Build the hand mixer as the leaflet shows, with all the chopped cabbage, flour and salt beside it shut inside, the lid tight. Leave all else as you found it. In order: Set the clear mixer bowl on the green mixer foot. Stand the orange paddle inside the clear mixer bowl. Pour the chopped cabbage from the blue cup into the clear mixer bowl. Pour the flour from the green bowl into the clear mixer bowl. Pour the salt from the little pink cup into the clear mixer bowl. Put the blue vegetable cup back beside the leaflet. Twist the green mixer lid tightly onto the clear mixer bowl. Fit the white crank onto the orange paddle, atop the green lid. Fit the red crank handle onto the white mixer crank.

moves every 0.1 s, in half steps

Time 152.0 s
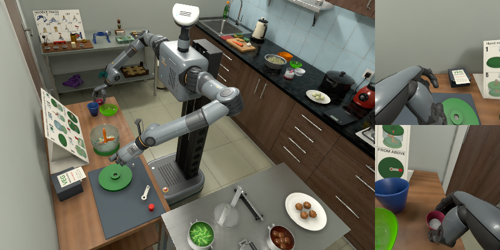C541 R370770596501590457400500497033t517520623i526571625m506569624r487541564e445673664 L446721429463588529562500578021t517480607i526428609m506456575r487460566e555633438

Rr500500497
Rt501516497i499490498m500492498r500500497
Rt502516497
Rr500500497
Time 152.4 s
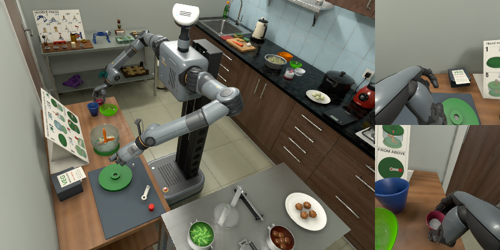C541 R370770596501590457400500497032t516520624i526571625m506568625r487541561e445673664 L446721429463588529562500578021t517480607i526428609m506456575r487460566e555633438

hold
R500498500r500501497
R500482500
R501464497
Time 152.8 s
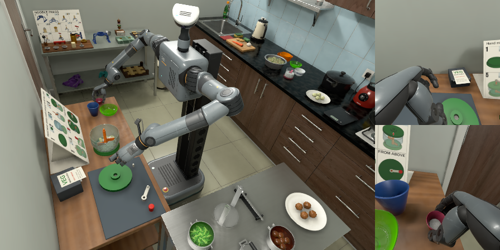C541 R370767596501590457400500497032t517520624i526571625m506567625r487541558e445672664 L446721429463588529562500578021t517480607i526428609m506456575r487460566e555633438

R507444491501504497500r500501498
R513432479502508495500
R522430460503512492500
R529434445505516491500
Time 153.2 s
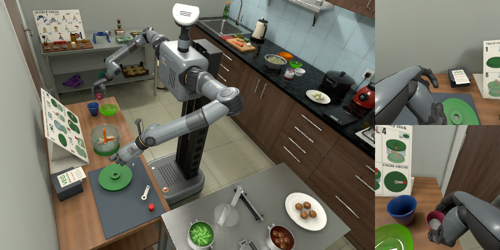C541 R374753589502591459400504504032t517520624i526571625m506567625r486542556e450668667 L446721429463588529562500578021t517480607i526428609m506456575r487460566e555633438

R534442436506518489500
R538452430506520489500
R540460425506520489500e479546481
R543466421506518489500e466552471
